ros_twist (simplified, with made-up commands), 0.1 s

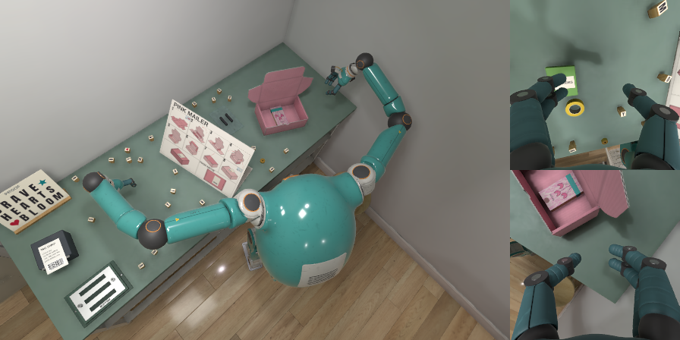R 595 -340 1015, 23 27 -94, 91 -41 11, 40, tips 0 -29 145, 12 28 147, -12 28 146. L 312 684 904, 15 -16 -98, 43 -88 21, 82, tips 0 50 146, 12 -49 147, -12 -49 147. Base. Camera -193 411 2133, 36 -22 -91, -27 -95 12

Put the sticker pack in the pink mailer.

right_twist: {linear: {x: 0.000, y: 0.000, z: 0.000}, angular: {x: 0.00, y: 0.00, z: 0.00}}
right_gripper: {position: 0.041}
right_thumb: {thumb_x: 0.000, thumb_y: 0.000, thumb_z: 0.000}
right_index: {index_x: 0.000, index_y: 0.000, index_z: 0.000}
right_middle: {middle_x: 0.000, middle_y: 0.000, middle_z: 0.000}
left_twist: {linear: {x: -0.161, y: 0.091, z: -0.132}, angular: {x: 0.67, y: 0.09, z: 0.14}}
left_gripper: {position: 0.083}
left_thumb: {thumb_x: 0.000, thumb_y: 0.000, thumb_z: 0.000}
left_index: {index_x: 0.000, index_y: 0.000, index_z: 0.000}
left_middle: {middle_x: 0.000, middle_y: 0.000, middle_z: 0.000}
cmd_vel: {linear: {x: 0.000, y: 0.000}, angular: {z: 0.00}}
